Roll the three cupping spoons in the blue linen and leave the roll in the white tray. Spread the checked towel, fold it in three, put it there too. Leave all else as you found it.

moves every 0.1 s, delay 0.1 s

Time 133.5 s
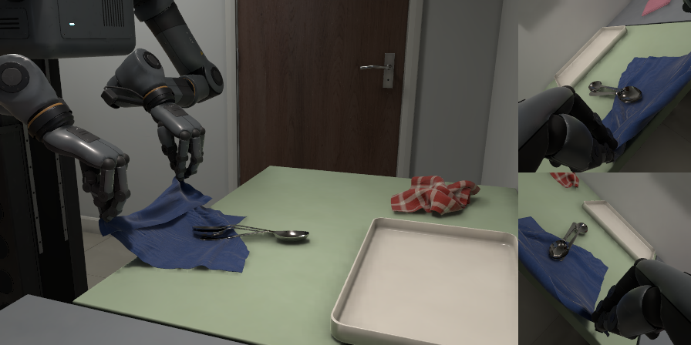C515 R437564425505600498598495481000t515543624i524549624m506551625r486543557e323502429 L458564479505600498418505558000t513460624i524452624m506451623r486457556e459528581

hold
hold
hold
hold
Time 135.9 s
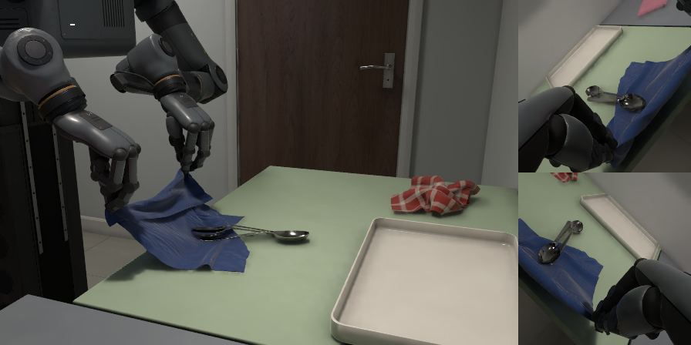C515 R442556419493600503598508481000t515543624i524549624m506551625r486543557e343470397 L462557474495600503420494560000t513460624i524452624m506451623r486457556e463528574

R510482493502500505500e525464489 L509485493501502505500
R510482493501500503500e517474495 L509485493501502504500
R509483493501500503500e511479497 L508486494502501503500
R509483494501500503500 L508485495502500503500
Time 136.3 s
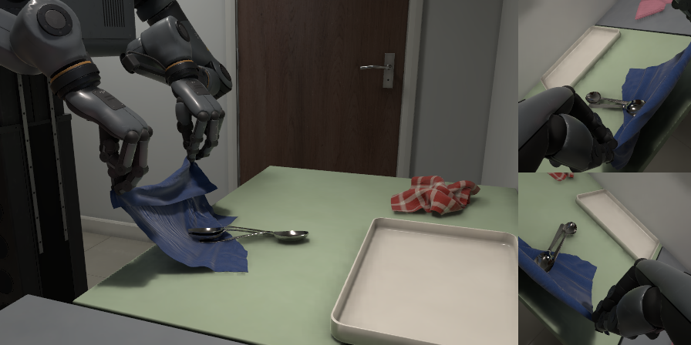C515 R447548416487599506597514481000t515543624i524549624m506551625r486543557e351457394 L466551471488599505422488561000t513460624i524452624m506451624r486457556e466526569

R509483494501500503500 L508485495501501503500
R509483494501500503500 L509485494501501503500
R509483494501500503500 L509485494501501503500
R509483494501500503500 L508486494501501503500
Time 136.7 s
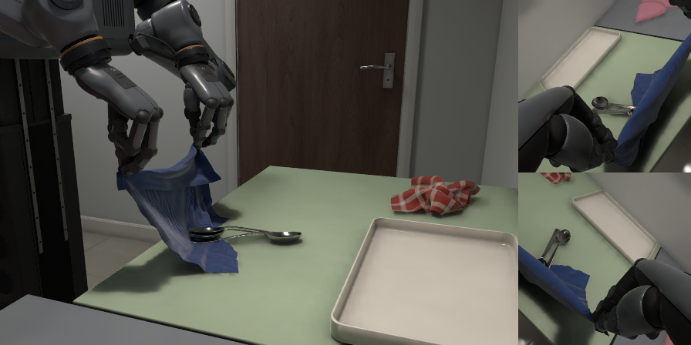C515 R450541414482598508596519481000t515543624i524549624m506551625r486543557e355453394 L470544468483598507424482562000t513460624i524452624m506451624r486457556e468525564

R508484495501500503500 L507488495501501503500
R506487496501500503500 L506490497
R504493498 L503494498500500501500
hold
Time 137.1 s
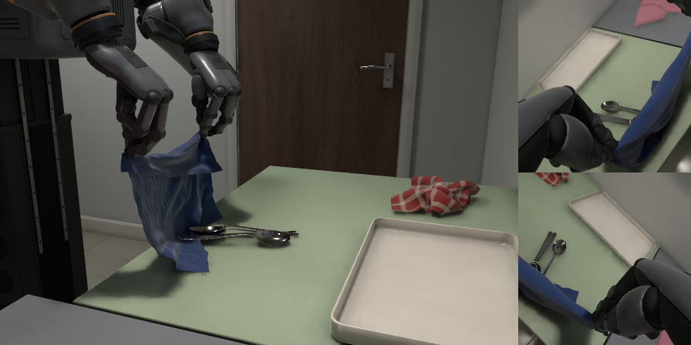C515 R453535412478597510595523481000t515544624i524549624m506551625r486543557e357450393 L472539466480598509425479563000t513459624i524452624m506451624r486457556e470524561

R499500500
hold
hold
hold
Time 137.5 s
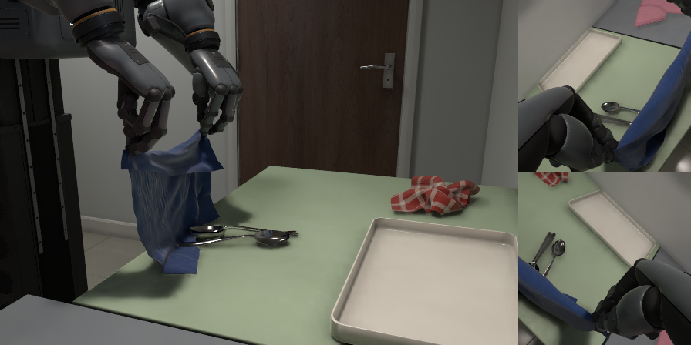C515 R453535411478597510595524481000t515544624i524549624m506551625r486543557e357450393 L472539466480598509425479563000t513459624i524452624m506451624r486457556e470524560

hold
hold
hold
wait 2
R501492500500500501500 L501493500501500501500
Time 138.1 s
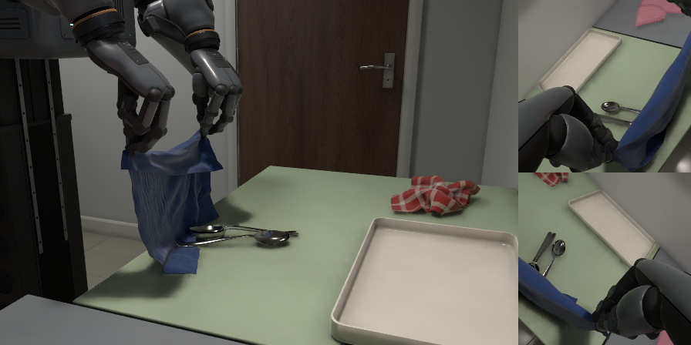C515 R453535412478597510595524481000t515544624i524549624m506551625r486543557e357450393 L472539466480598509425479563000t513459624i524452624m506451624r486457556e470524560

R501484500501500502500 L502487500501500503500
R502480500501500503500 L502483499501500504500
R501479500501500503500 L503481499502500503500
R502478500501499503500 L503481500502500503500e513488492
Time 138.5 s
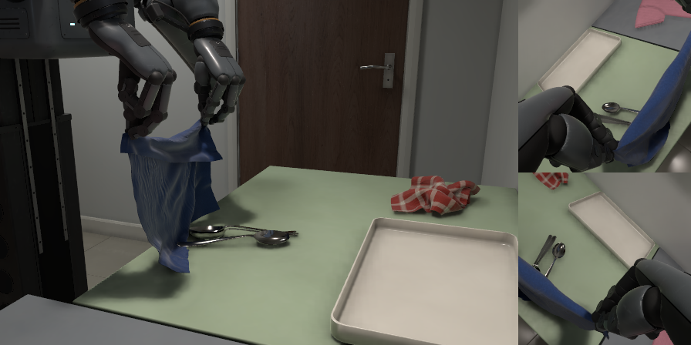C515 R454527412474596511594527482000t515544624i524549624m506551625r486543557e356452393 L473532466476596511426474562000t513459624i524452624m506451624r486457556e471522556

R502478500501500503500 L503481500501500503500e518483496
R502477500501500503500 L503480499501500504500e519482496
R502477500501500503500 L503481499502500504500e518481495
R501478500502500504500 L503481499502500503500e517480496
